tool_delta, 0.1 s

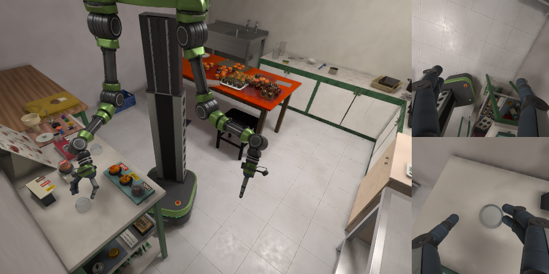R -551 909 638, -15 82 -55, -97 0 26, 77, tips 0 -48 145, 12 46 146, -12 47 146. L 248 854 685, 1 100 -3, -45 -2 -89, 126, tips 0 75 145, 12 -74 147, -12 -74 147. Base. Camera 1022, 3 63 78, 100 -5 0

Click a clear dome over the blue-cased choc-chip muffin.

R489527525496501506501t500499500i500500500m500500500 L500500500 B500500500
